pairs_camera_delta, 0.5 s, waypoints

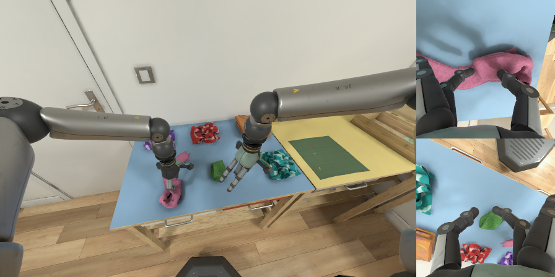R 144 136 566, 0 73 69, -79 42 -44, 24, tips 0 -22 145, 23 102 129, 0 20 147, -23 102 129. L -154 198 643, 0 73 69, -9 69 -72, 41, tips 0 30 145, 23 -101 131, 0 -29 146, -23 -101 131. Base. Camera 1413, 0 -73 -69

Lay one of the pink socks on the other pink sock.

R: position x=+0 y=+0 z=+0 grip=+1 thumb thumb_x=+0 thumb_y=+0 thumb_z=+0 index index_x=+0 index_y=+0 index_z=+0 middle middle_x=+0 middle_y=+0 middle_z=+0 ring ring_x=+0 ring_y=+0 ring_z=-1 | L: position x=+0 y=+13 z=+13 rotation rx=+0.1 ry=-0.7 rz=-0.5 grip=-1 thumb thumb_x=+0 thumb_y=+0 thumb_z=+0 index index_x=+0 index_y=-2 index_z=-2 middle middle_x=+0 middle_y=+0 middle_z=+0 ring ring_x=+0 ring_y=-3 ring_z=-2 | base forward=+0 left=+0 turn_left=+0.0
